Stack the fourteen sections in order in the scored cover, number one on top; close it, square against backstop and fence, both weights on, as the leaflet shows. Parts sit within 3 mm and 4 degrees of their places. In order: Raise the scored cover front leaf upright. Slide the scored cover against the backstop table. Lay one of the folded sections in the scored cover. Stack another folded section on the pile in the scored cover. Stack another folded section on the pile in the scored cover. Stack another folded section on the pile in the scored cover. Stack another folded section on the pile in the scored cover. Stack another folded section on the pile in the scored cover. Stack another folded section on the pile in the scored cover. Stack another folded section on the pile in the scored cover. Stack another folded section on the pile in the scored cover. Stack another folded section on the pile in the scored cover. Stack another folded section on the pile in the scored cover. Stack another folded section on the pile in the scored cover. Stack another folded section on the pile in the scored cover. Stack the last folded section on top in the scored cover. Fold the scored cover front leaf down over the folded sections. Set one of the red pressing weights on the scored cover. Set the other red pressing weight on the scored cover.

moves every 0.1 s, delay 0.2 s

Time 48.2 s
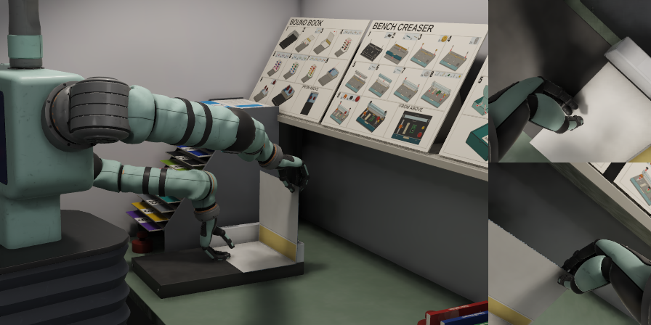C511 R532607719519594530588470537005t513531604i519548605m503549605e497555625 L489652729573559535553419526011t513473605i518448605m503449605e400595715

R495517477496484506500t500501500i499498500m500498500
R486529477497477508500
R481537473499472509500
R479540470503471508500t500500501
R478540470507473506500
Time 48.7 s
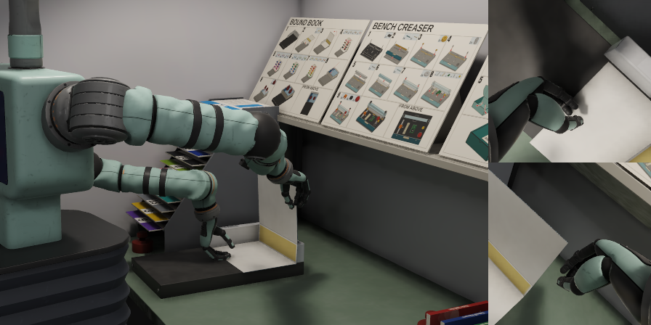C511 R528619705500596529572480567005t513530604i518548605m503548605e507557606 L489651729573559535553419526011t513473605i518448605m503449605e400594715

R477543474510478506500
R476545480512483508500
R474548490511490510500 Lm500493503
R473549499510495510500
R476542503508499508500
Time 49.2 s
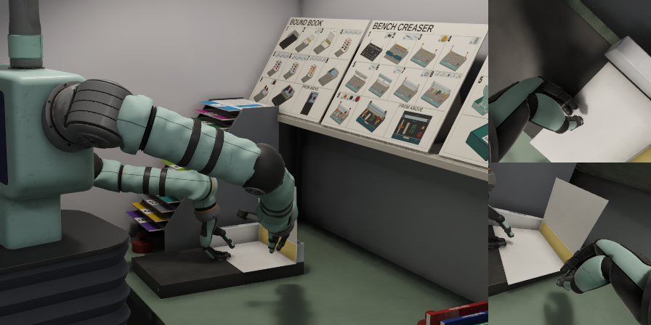C511 R515644693475588541547474584005t513530605i518548605m503548605e505573595 L489651729573559535553419526011t513473605i518448605m503449605e400594715

R481532503505501506500
R489517501503501503500
hold
Lm500494501
hold
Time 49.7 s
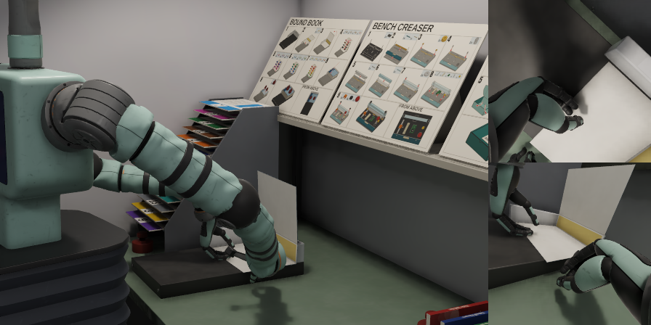C511 R506658695467581549549471582005t513530605i518548605m503548605e496586598 L489651729573559535553419526011t513473605i518448605m504449606e400594715

hold
hold
R499499501
Lm499493502
R500499501
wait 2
